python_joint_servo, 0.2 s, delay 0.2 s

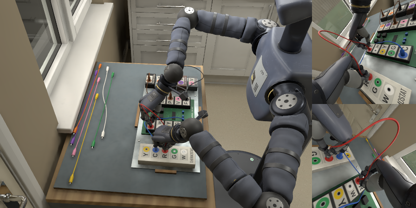R joints 96 11 -102 97 61 -57 64, 520 104 79, 1 1 -100, 82 57 1, 0, tips 15 39 124, 24 55 126, 6 47 123, -10 41 61, -21 40 55. L joints 59 72 -62 128 70 -59 21, 455 224 79, 1 -1 -100, -82 58 -1, 0, tips 15 -40 124, 24 -46 124, 6 -46 123, -10 -42 60, -21 -40 55. Torso joints 631. Base. Camera 445 889 977, 5 -70 -71, -100 -8 1
right.servo_j([1.678, 0.198, -1.784, 1.695, 1.063, -0.993, 1.112])
right.gripper.move(0.000)
right.move_thumb(0.015, 0.039, 0.124)
right.move_index(0.024, 0.055, 0.126)
right.move_middle(0.006, 0.047, 0.123)
right.move_ring(-0.010, 0.041, 0.061)
right.move_little(-0.021, 0.040, 0.055)
left.servo_j([1.034, 1.256, -1.074, 2.228, 1.215, -1.031, 0.361])
left.gripper.move(0.000)
left.move_thumb(0.015, -0.040, 0.124)
left.move_index(0.024, -0.046, 0.124)
left.move_middle(0.006, -0.046, 0.123)
left.move_ring(-0.010, -0.042, 0.060)
left.move_little(-0.021, -0.040, 0.055)
torso.move(0.631)
base.move(0.000, 0.000, 0.000)

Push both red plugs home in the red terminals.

right.servo_j([1.679, 0.192, -1.783, 1.693, 1.075, -1.005, 1.107])
right.move_thumb(0.015, 0.038, 0.124)
right.move_index(0.023, 0.057, 0.126)
right.move_middle(0.006, 0.055, 0.125)
right.move_ring(-0.010, 0.041, 0.063)
right.move_little(-0.021, 0.040, 0.057)
left.servo_j([1.047, 1.254, -1.066, 2.226, 1.239, -1.051, 0.356])
left.move_thumb(0.015, -0.045, 0.122)
left.move_index(0.023, -0.043, 0.123)
left.move_middle(0.006, -0.046, 0.124)
torso.move(0.630)
